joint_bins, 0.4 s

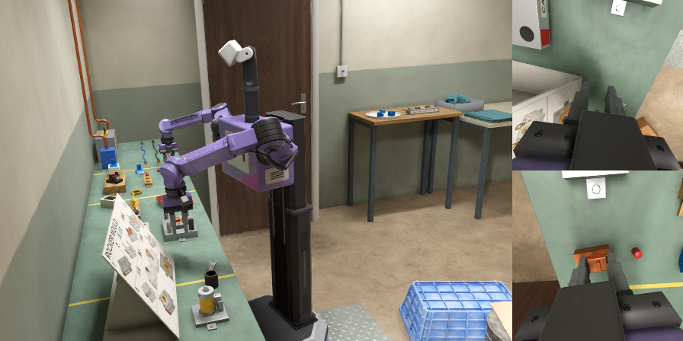R joints 78 121 85 81 -54 -90 -97, 188 -744 34, 0 0 -100, 99 -12 0, 30. L joints 135 46 39 110 -44 -79 -36, 489 239 104, 0 0 -100, -97 24 0, 28. Torso joints 732. Base. Camera 933 1604 755, -46 -83 -31, -87 49 -4

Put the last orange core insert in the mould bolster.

120 134 151 131 139 106 150 0 128 129 128 128 128 128 128 75 128 128 128 128
